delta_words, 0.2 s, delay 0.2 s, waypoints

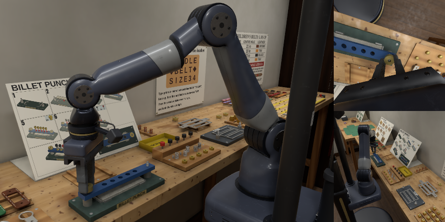R -180 342 596, -1 100 0, -15 0 -99, 26. Base. Camera 413, 1 26 97, 100 -3 0

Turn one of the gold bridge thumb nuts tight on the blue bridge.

R cw 27 close 26 B500500500
